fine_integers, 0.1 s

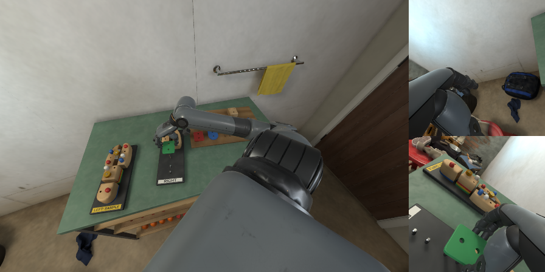R 470 -262 107, -1 1 -100, 72 69 0, 51, tips 17 13 123, 27 80 125, 6 81 124, -13 42 56. L 414 443 356, 0 0 -100, -100 0 0, 96, tips 17 13 122, 29 -106 123, 6 -107 125, -18 -107 121. Base. Head -52 50. Camera 97 -61 630, 39 -51 -77, -79 -61 0
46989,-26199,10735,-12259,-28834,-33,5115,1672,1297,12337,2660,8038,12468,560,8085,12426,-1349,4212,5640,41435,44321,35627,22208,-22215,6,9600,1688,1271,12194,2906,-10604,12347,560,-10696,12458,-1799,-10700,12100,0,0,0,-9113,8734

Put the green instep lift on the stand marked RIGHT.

47138,-26214,10524,-12259,-28834,-34,3670,1777,2717,12156,2567,7319,12392,560,7475,12323,-1337,4216,5632,41433,44332,35624,22210,-22215,7,9600,1688,1271,12193,2906,-10604,12347,560,-10696,12458,-1799,-10700,12100,1,-1,0,-9107,8733
